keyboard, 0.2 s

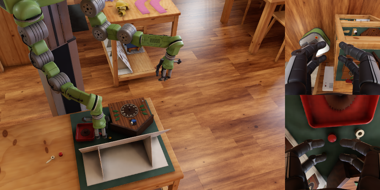R -185 1245 903, 10 99 0, -3 0 100, 29, tips 19 -23 131, 18 23 131, -18 23 131, -18 -22 130. L 151 1133 1255, -24 97 -6, 28 1 -96, 27, tips 18 21 147, 18 -22 146, -18 -22 146, -18 22 146. Base. Camera 1277, 2 72 69, 100 -3 0

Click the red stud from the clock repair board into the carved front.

R> f2 x1 L> x1
